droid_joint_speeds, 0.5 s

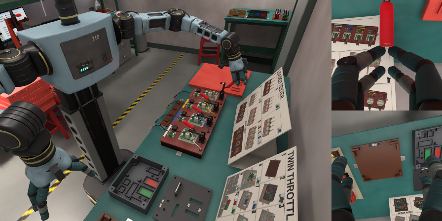R joints 80 79 -73 113 -89 97 123, 418 -359 258, 0 0 -100, 0 100 0, 112, tips 19 -66 131, 19 66 131, -19 66 131, -19 -66 131. L joints 82 71 -94 74 84 -54 -74, 577 511 163, 41 7 -91, -16 99 0, 3, tips 18 9 131, 19 -10 131, -19 -10 131, -19 10 131. Torso joints 758. Base. Camera 787 -400 707, -48 60 -64, 81 59 -5

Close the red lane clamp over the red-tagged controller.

[0.00, 0.01, 0.00, 0.01, 0.00, 0.00, 0.00, 0.00, 0.000, 0.000, 0.000, 0.000, 0.000, 0.000, 0.000, 0.000, 0.000, 0.000, 0.000, 0.000, 0.04, 0.33, 0.03, 0.47, -0.04, -0.26, 0.13, 0.98, 0.000, 0.000, 0.000, 0.000, 0.000, 0.000, 0.000, 0.000, 0.000, 0.000, 0.000, 0.000, 0.000, 0.000, 0.000, 0.000]
